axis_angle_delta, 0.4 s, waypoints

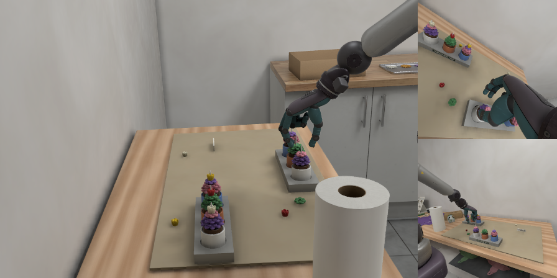R 482 78 150, 0 0 -100, 98 -20 0, 35, tips 15 22 124, 24 72 125, 6 72 125, -10 40 66, -22 39 60. Base. Camera 623 1150 575, 8 -93 -36, -100 -6 -5

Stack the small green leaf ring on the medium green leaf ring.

position: 0.8 5.1 -8.5; rotation: 0.00 0.01 1.00 14.2; gripper: 3.5; thumb: 0.0 0.0 0.0; index: 0.0 0.0 0.0; middle: 0.0 0.0 0.0; ring: 0.0 0.0 0.0; little: 0.0 0.0 0.0
base: 0.0 0.0 0.0
